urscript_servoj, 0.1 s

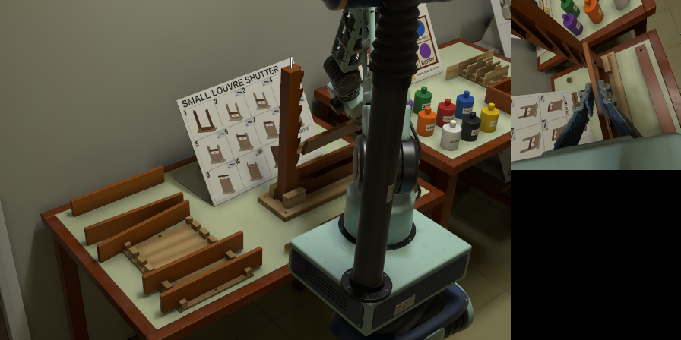R joints 37 29 7 124 -111 23 -12, 454 -356 221, 30 -55 -78, -94 -4 -34, 10. Torso joints 384. Base. Camera -735 880 1169, 67 -51 -55, -60 -80 1
servoj([0.6495, 0.5141, 0.1246, 2.1601, -1.9388, 0.3937, -0.2144])
rq_move(236)
set_torso([0.384])
set_base([0.000, 0.000, 0.0000])

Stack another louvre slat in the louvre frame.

servoj([0.6480, 0.5258, 0.1231, 2.1383, -1.9316, 0.3793, -0.2273])
rq_move(254)
